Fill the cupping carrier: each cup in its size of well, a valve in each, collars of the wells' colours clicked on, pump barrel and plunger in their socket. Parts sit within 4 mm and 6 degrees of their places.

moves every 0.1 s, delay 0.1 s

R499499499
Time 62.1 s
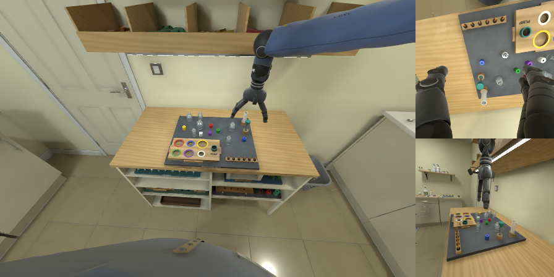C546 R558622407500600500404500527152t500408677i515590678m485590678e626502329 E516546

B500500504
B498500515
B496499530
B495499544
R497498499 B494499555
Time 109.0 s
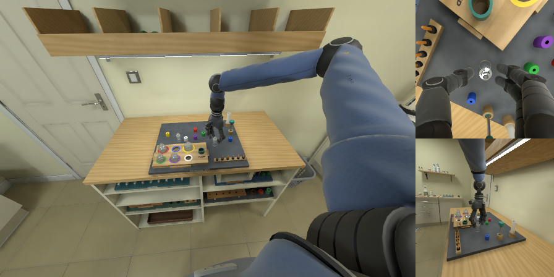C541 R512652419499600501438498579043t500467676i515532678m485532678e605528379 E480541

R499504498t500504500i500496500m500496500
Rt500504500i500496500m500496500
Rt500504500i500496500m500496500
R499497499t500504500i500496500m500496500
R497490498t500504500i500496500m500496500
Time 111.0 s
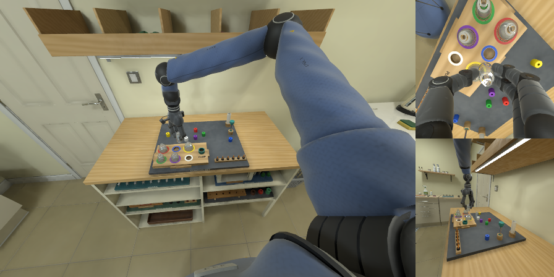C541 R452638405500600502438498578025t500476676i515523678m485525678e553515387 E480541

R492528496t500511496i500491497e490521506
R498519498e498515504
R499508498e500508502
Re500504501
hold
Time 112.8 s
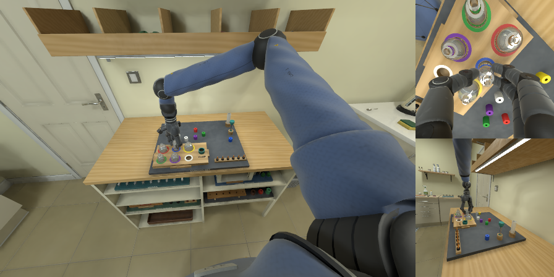C541 R450649404497600502438496578025t500476676i515523678m485524678e552522389 E480541

R499503499
R500503499
R500503499
R499503498
R499503498
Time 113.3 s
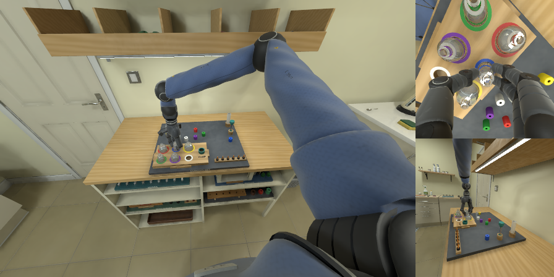C541 R450652404497600503438496578025t500476676i515523678m485524678e552524389 E480541

R499504499
R500504499
R500503498
R500499499
hold
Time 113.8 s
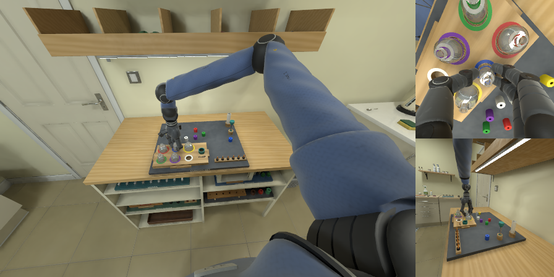C541 R450653404497600503438495578025t500477676i515523678m485525678e552525389 E480541

R499499499
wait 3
R500499498t500507498i500494499m500494499
Rt500502500i500499500m500499500
R500499499500499500500t500499500i500501500m500501500
R499499499t500498500i500502500m500502500
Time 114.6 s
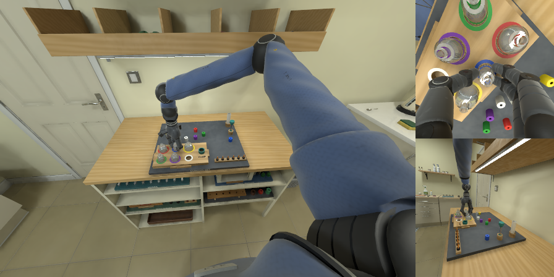C541 R450653404497600503438495578026t500476677i515524678m485525678e552525389 E480541

R499498499t500497500i500503500m500503500
R499495498500499500500t500494500i500505500m500505500
R500488499t500491500i500509500m500509500
R500480501t500492500i500507500m500506500
R500474509500499500500
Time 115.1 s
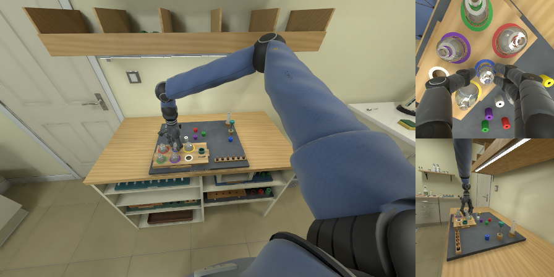C541 R450649404496600503437495577045t500466677i515533678m485534678e553523389 E480541

R500472518500497500500e499484496
R500478528500492499500
R500486536500488498500
R500493536499486498500
R500496532499487499500
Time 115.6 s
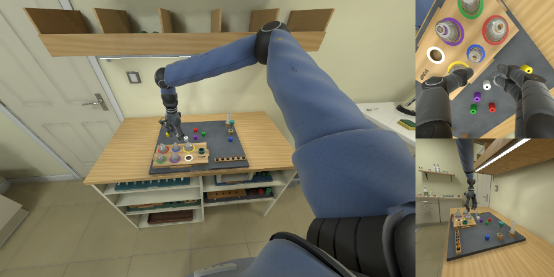C541 R450639418498600501426497567047t500464677i515534678m485534678e550517387 E480541

R501500523500493500500
R500502515501498500500e491504501
R500502506e494501500
Re498501500
hold
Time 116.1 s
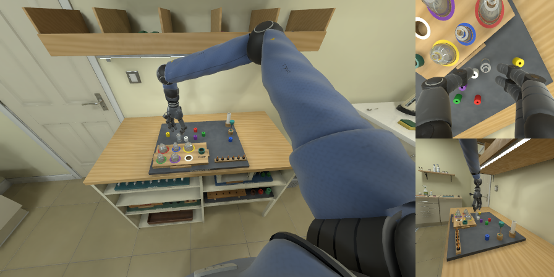C541 R451640428498600501420498560047t500464677i515534678m485534678e547517387 E480541

hold
R499509500t500504500i500496500m500495500
R498520501t500505500i500495500
R498527500t500505500i500495500m500495500
R499526499501500500500t500505500i500495500m500495500
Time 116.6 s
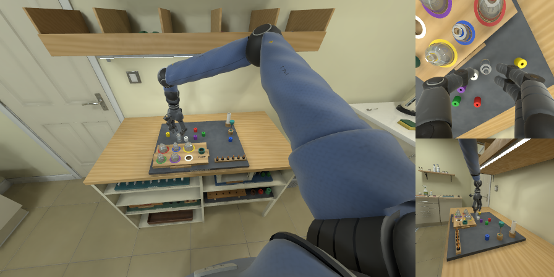C541 R450648429498600501420498560039t500469677i515530678m485530678e546522388 E480541

R500520498t500505500i500495500m500495500
R500511498t500505500i500495500m500495500
R500504499t500505500i500495500m500495500
R499500499t500505500i500495500m500495500
Rt500505500i500495500m500495500
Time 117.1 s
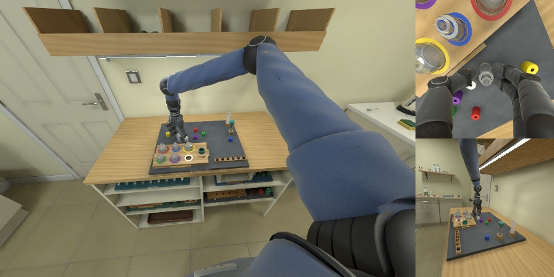C541 R451655429498600501420498560025t500476677i515523678m485523678e545526389 E480541

R499497498t500499500i500499500m500495500
R500488497t500499500m500495500e498494499
R502478494t500504499i500497499m500499499e502486497
R507469484t500510497i500494498m500497498
R513464473
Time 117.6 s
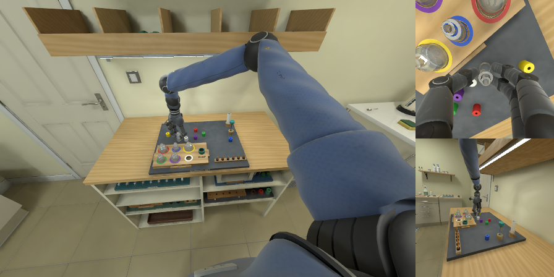C541 R452646425498600502420497560021t500478677i515522678m485520678e549520388 E480541

R517467464i500493498m500495498
R520474458t500509497i500492497m500493498e526484495
R521480454t500510497i500491497e526485494
R522486452t500511496i500490497m500492497e526490495
R523494451499500499500t500512496e526496496
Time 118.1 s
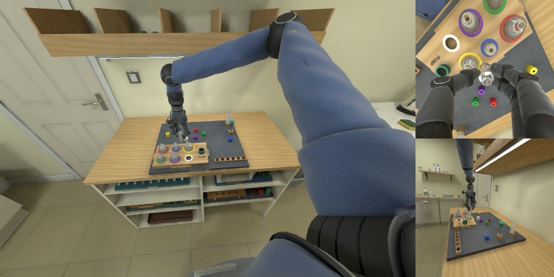C541 R462634406498600503420497560019t500478676i515522678m485519678e565510385 E480541

R522504452e522503498
R517520461e514513502
R512531473
R506531485
R502522494
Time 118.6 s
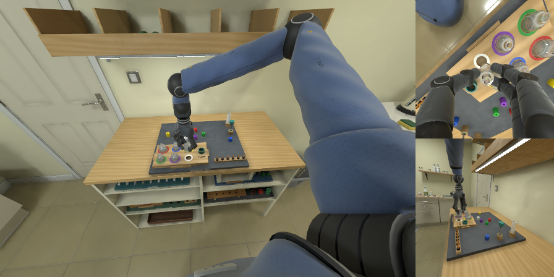C541 R471644386498600502420497560019t500479676i515522678m485519678e571516386 E480541

R500511497
hold
hold
hold
hold
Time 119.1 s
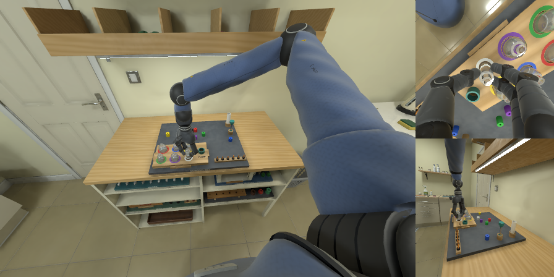C541 R472648386498600502420498560019t500479676i515522678m485519678e571518387 E480541

hold
R499499499
R498498499
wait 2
R500499499
hold
R500500499
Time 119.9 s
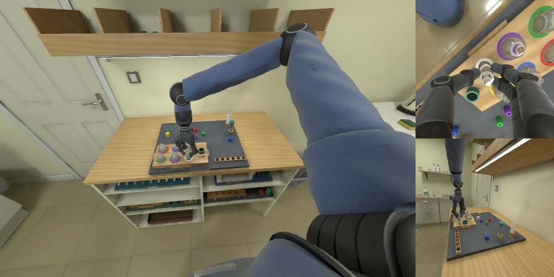C541 R471648386498600501420498560019t500479676i515522678m485519678e571518387 E480541

R501502499500500501500
R501503499500500502500
R501503498
R501504498499500501500
R500504498
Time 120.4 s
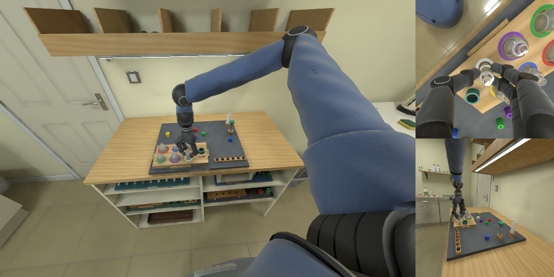C541 R472650386496600501420496560019t500479676i515522678m485519678e574520387 E480541

R500504499
R499503499e499502501
R499503499e499502501
R499503499e500504501
R499504498e500505501
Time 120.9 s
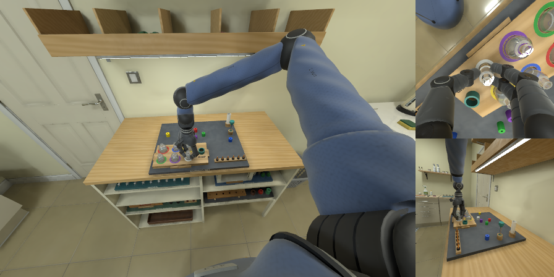C541 R472653386496600500420497560019t500479676i515522678m485519678e573522387 E480541

R499503499
R500502499
R500499499
hold
R499499499
hold
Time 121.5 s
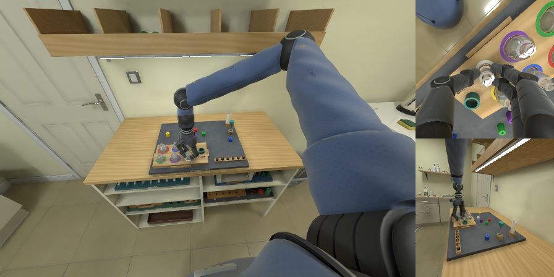C541 R472653386496600500420497560019t500479676i515522678m485519677e573522387 E480541

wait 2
Rt500506498i500494498m500496499
R500499499500499500500t500501500i500499500m500499500
Rt500499500i500501500m500501500
R499499498501499500500t500497500i500503500m500503500
R499498498t500496500i500504500m500504500
R499495499500499500500t500494500i500506500m500506500
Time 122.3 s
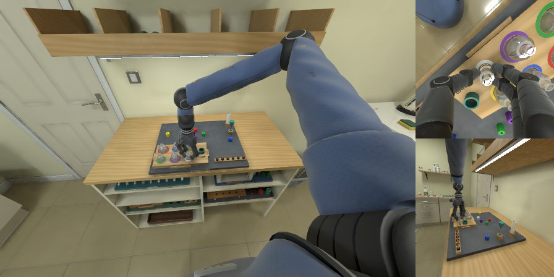C541 R472653386496600501419496559024t500476677i515524678m485522678e573522387 E480541

R500489499i500503500m500505500
R500483499
R499476498m500502500
R499473498e503485495
R500476498
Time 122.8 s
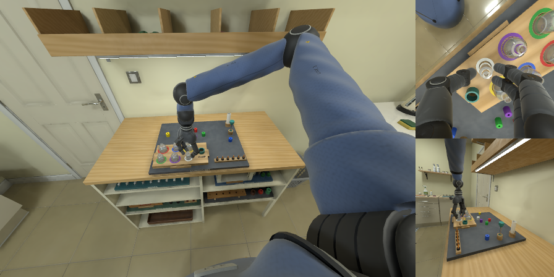C541 R472643386496600501419496559034t500471677i515528678m485527678e575516385 E480541

R499482498
R499490499
hold
hold
hold
